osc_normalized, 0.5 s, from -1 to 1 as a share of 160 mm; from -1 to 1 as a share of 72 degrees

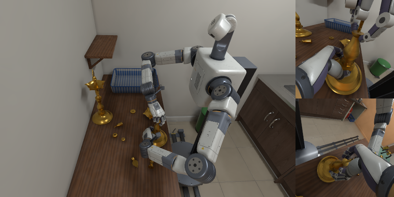R 345 102 974, -1 -2 -100, -55 84 -1, 36, tips 15 22 124, 24 72 125, 6 73 125, -10 40 66, -21 39 60. L 352 110 851, -62 -46 -64, -50 86 -12, 40, tips 14 -20 124, 23 -78 125, 6 -71 125, -10 -43 56, -22 -42 51. Base. Camera 476 770 1721, -6 -76 -64, -100 5 4

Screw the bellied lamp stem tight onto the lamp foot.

[0.005, 0.002, 0.004, 0.007, 0.004, 0.463, 0.27, 0.000, 0.000, 0.000, 0.000, 0.000, 0.000, 0.000, 0.000, 0.000, 0.000, 0.000, 0.000, 0.000, 0.000, 0.000, 0.000, 0.000, 0.000, 0.000, 0.000, 0.000, 0.49, 0.000, 0.000, 0.000, 0.000, 0.000, 0.000, 0.000, 0.000, 0.000, 0.000, 0.000, 0.000, 0.000, 0.000, 0.000, 0.000, 0.000, 0.000]
